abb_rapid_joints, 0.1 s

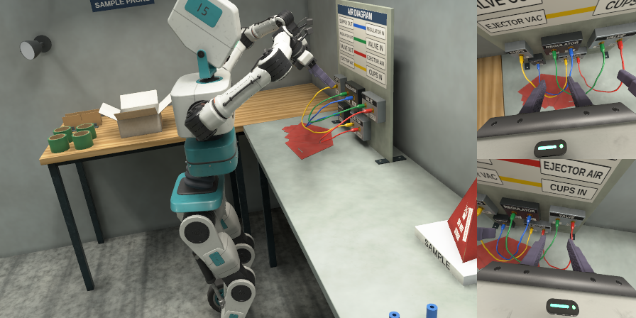R joints 123 6 -89 89 -96 84 -105, 521 67 319, 63 11 -77, 17 -99 0, 56. L joints 135 50 -102 103 101 -94 -119, 490 259 320, 42 8 -90, 18 -98 0, 56. Torso joints 367. Base. Camera 264 -1702 795, -7 92 -39, 99 2 -12
T_ROB_R: MoveAbsJ [122.9,6.3,-88.9,88.7,-95.9,84.0,-105.4], vmax, fine, tool0;
T_ROB_R: g_MoveTo 56.3;
T_ROB_L: MoveAbsJ [135.3,49.7,-101.9,103.4,100.7,-94.1,-118.6], vmax, fine, tool0;
T_ROB_L: g_MoveTo 56.3;
Set_torso [367.2];
Set_base [0.0,0.0,0.0];

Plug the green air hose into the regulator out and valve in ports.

Stop;
